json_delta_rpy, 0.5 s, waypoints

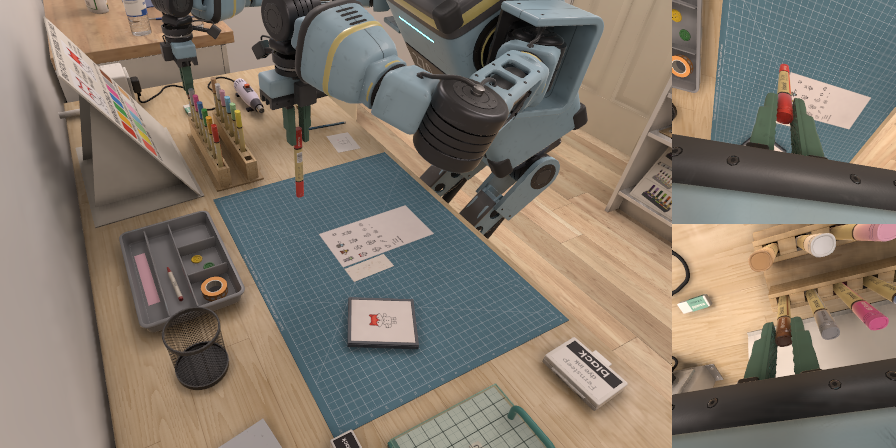R 657 -257 145, 2 0 -100, -15 99 0, 16. L 489 199 227, 0 0 -100, -97 -23 0, 15. Base. Camera 661 920 652, -25 -72 -65, -95 32 1

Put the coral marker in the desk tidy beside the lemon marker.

{"right": {"position": {"x": -0.1, "y": 0.0, "z": 3.6}, "grip": 0.26}, "left": {"position": {"x": 0.2, "y": -2.6, "z": 0.0}, "rotation": {"roll": 0.0, "pitch": 0.0, "yaw": -1.0}, "grip": 0.00}, "base": {"forward": 0.0, "left": -0.1, "turn_left": 0.0}}
